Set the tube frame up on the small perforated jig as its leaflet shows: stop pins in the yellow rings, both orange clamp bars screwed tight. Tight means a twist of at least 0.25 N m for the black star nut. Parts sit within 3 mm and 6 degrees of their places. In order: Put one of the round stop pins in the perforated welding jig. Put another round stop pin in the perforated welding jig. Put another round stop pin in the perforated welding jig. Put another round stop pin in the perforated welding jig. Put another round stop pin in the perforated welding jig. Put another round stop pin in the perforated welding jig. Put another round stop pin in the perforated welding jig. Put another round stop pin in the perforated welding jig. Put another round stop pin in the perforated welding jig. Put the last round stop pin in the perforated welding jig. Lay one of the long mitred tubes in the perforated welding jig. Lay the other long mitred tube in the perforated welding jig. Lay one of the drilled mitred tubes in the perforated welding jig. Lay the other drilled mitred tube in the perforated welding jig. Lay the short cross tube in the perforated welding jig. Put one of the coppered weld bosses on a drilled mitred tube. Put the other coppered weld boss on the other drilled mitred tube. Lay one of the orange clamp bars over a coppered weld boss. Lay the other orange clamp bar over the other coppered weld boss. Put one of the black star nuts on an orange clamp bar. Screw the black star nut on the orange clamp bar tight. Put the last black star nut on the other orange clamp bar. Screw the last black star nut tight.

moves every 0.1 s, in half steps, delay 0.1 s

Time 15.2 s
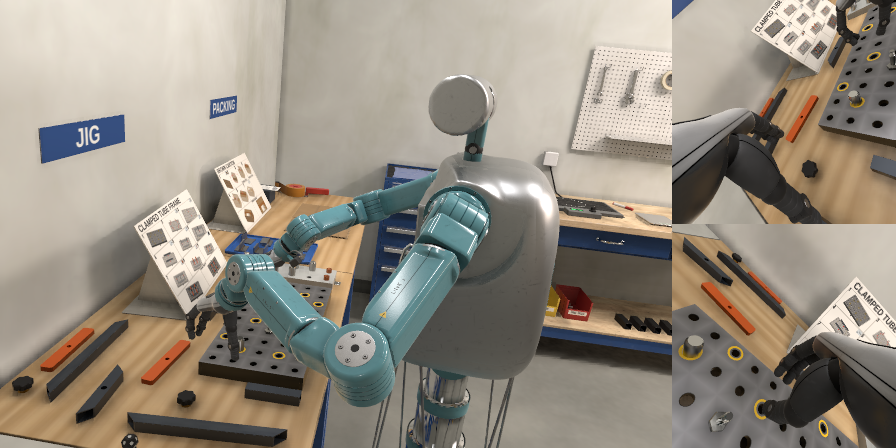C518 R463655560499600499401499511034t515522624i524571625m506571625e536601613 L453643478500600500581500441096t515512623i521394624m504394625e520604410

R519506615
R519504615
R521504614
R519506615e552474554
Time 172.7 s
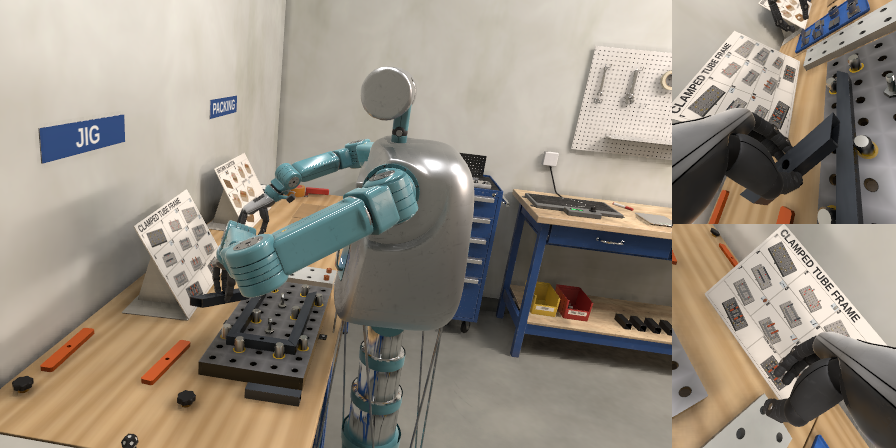C518 R444643647500600500403500476030t515524624i524570625m507570625e526576692 L443652554500600500553500415020t515472624i524437625m507437626e474591462

L566498595502536499500
L566498595502536499500
L566498595500536500500e473504582
L565498596500536500500t503482494i499509497m499509496e476500586
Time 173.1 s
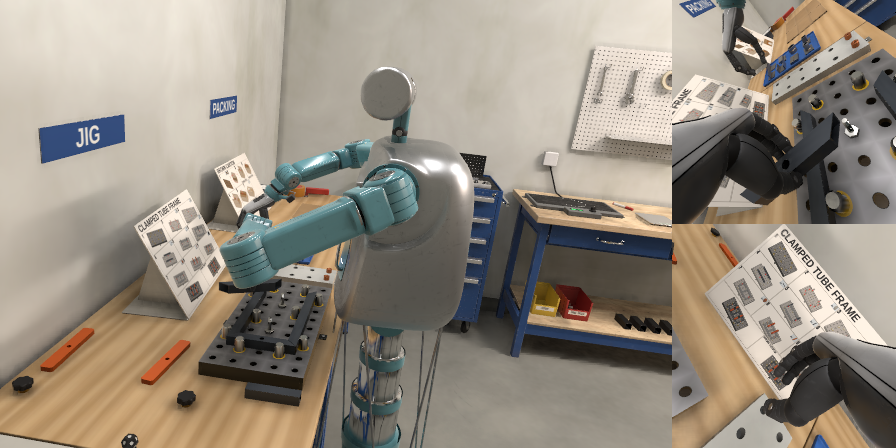C518 R444643647500600500403500476030t515524624i524570625m507570625e526576692 L458652574500600500529500404020t515472624i524437625m507437626e468595477

L564498595500536500500e484502591
L565500593502536499500e491502593
L565504589502536499500
L552514576500530500500
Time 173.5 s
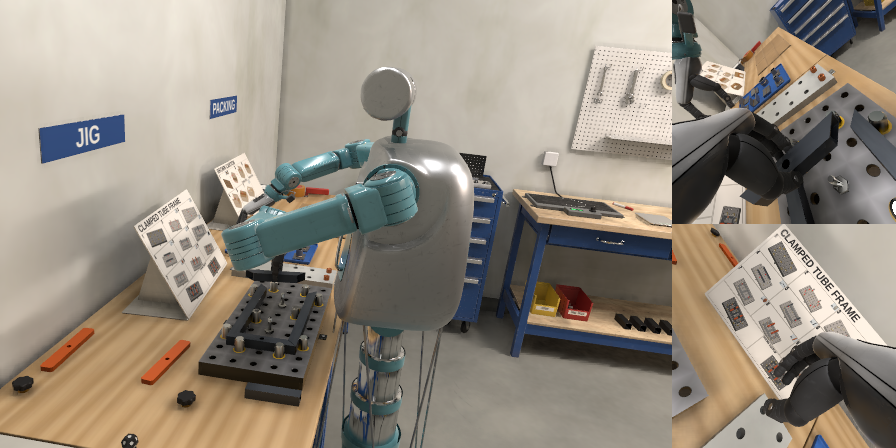C518 R444643647500600500403500476030t515524624i524570625m507570625e526576692 L471653595500600500502500400020t516471624i524437625m506437625e465595497

L539528558501522502500
L522540531
L509542509502504499500
L500526500
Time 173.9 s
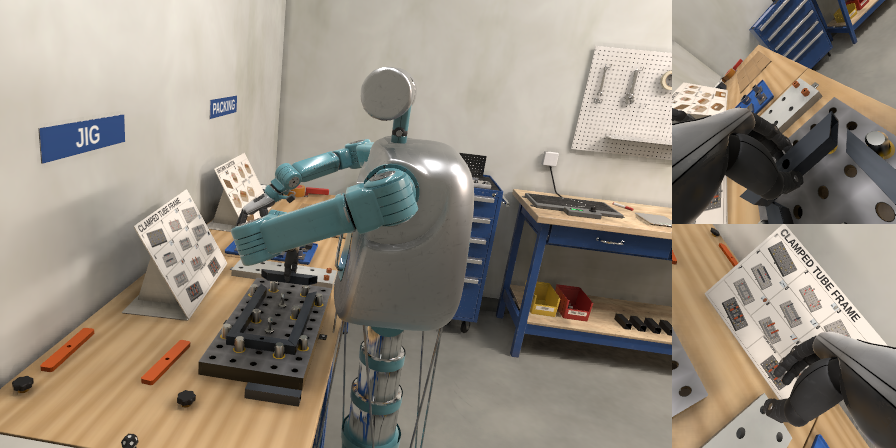C518 R444643647500600500403500476030t515524624i524570625m507570625e526576692 L479660605500600500489500401020t516471624i524437625m506437625e466598511

hold
hold
hold
L500500500
L501502502498502501500t501482495
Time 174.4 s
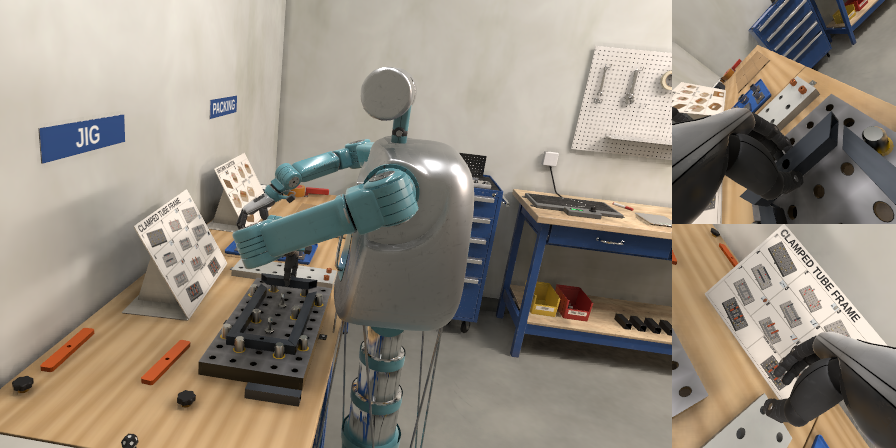C518 R444643647500600500403500476030t515524624i524570625m507570625e526576692 L478662605500600500488500401020t516471624i524437625m506437625e467600511

L504504502497504500500
L503506500
L501508502
L501508502499502496500
